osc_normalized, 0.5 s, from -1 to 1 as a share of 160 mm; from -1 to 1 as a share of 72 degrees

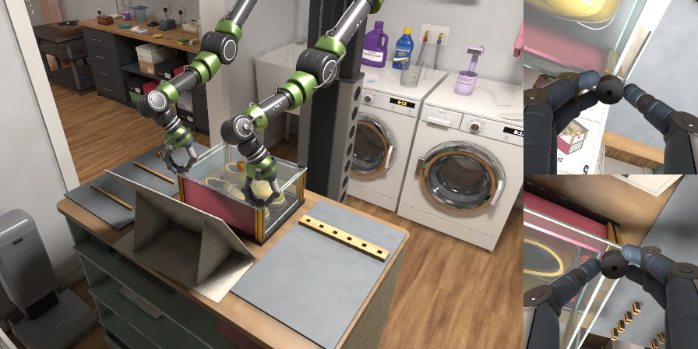R 681 -158 1027, 1 -3 -100, 48 -88 3, 21, tips 0 -18 146, 12 19 147, -12 21 147. L 683 166 1027, 1 -3 -100, -31 95 -3, 23, tips 0 21 145, 12 -19 146, -12 -19 146. Base. Camera 1463 703 1748, -69 -47 -55, -56 83 0

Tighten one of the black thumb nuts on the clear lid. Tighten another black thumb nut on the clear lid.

[0.004, 0.001, -0.001, -0.003, -0.002, -0.141, 0.97, 0.000, 0.107, -0.048, 0.000, -0.069, -0.037, 0.000, -0.074, -0.034, 0.002, 0.000, -0.003, 0.001, 0.002, -0.141, 0.92, 0.000, -0.060, -0.018, 0.000, 0.055, -0.009, 0.000, 0.056, -0.008, 0.000, 0.000, 0.000]
